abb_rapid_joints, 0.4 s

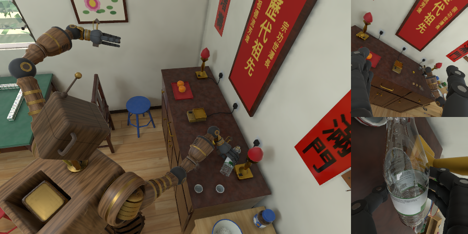R joints 49 11 57 -41 -101 81, 678 -513 63, -6 -73 -68, -14 -67 73, 56, tips 0 -39 145, 23 34 146, 0 35 146, -23 35 146. L joints -16 144 72 40 60 -141, 664 356 585, 64 -73 -24, -55 -65 52, 126, tips 0 76 145, 23 -74 147, 0 -74 147, -23 -74 147. Torso joints 793. Camera -46 -501 1191, 55 33 -77, 56 -83 5
T_ROB_R: MoveAbsJ [49.4,10.7,57.4,-41.1,-100.6,81.0], vmax, fine, tool0;
T_ROB_R: g_MoveTo 56.2;
T_ROB_R: Set_thumb [0.0,-39.0,144.5];
T_ROB_R: Set_index [23.0,33.9,146.3];
T_ROB_R: Set_middle [0.0,34.9,146.3];
T_ROB_R: Set_ring [-23.0,34.6,146.4];
T_ROB_L: MoveAbsJ [-16.2,144.0,72.0,40.2,60.2,-141.1], vmax, fine, tool0;
T_ROB_L: g_MoveTo 126.1;
T_ROB_L: Set_thumb [0.0,75.7,144.9];
T_ROB_L: Set_index [23.0,-74.1,146.5];
T_ROB_L: Set_middle [0.0,-74.1,146.5];
T_ROB_L: Set_ring [-23.0,-74.1,146.5];
Set_torso [793.4];

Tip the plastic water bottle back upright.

T_ROB_R: MoveAbsJ [48.0,9.8,63.8,-39.6,-97.8,82.8], vmax, fine, tool0;
T_ROB_R: g_MoveTo 41.3;
T_ROB_R: Set_thumb [0.0,-19.5,140.4];
T_ROB_R: Set_index [23.0,23.1,144.4];
T_ROB_R: Set_middle [0.0,23.7,144.4];
T_ROB_R: Set_ring [-23.0,24.1,144.4];
T_ROB_L: MoveAbsJ [-16.1,143.9,72.0,40.1,60.2,-141.1], vmax, fine, tool0;
